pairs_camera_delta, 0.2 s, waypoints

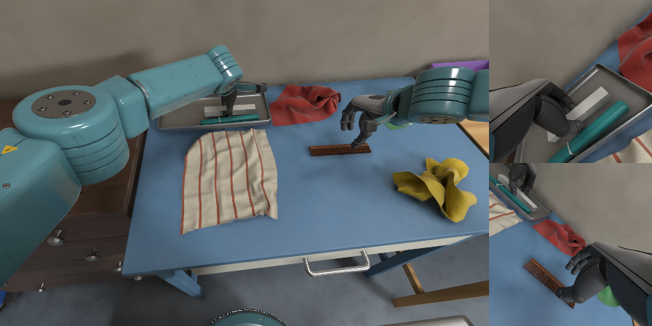R 257 -70 552, -1 57 82, -10 -82 56, 40, tips 15 19 125, 21 74 125, 4 74 125. L -46 -162 675, -1 56 83, 14 82 -56, 21, tips 15 -28 124, 21 -63 126, 4 -64 125. Base. Head -6 54. Camera 1260, 0 -58 -81

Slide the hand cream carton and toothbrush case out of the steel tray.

R: position x=+0 y=+0 z=+0 grip=+1 thumb thumb_x=+0 thumb_y=-1 thumb_z=-1 index index_x=+0 index_y=+0 index_z=+0 middle middle_x=+0 middle_y=+0 middle_z=+0 | L: position x=+0 y=-5 z=-7 rotation rx=-0.1 ry=+0.0 rz=+0.0 grip=+4 thumb thumb_x=+0 thumb_y=+1 thumb_z=+0 index index_x=+0 index_y=-2 index_z=+0 middle middle_x=+0 middle_y=-2 middle_z=+0 | base forward=+0 left=+0 turn_left=+0.0
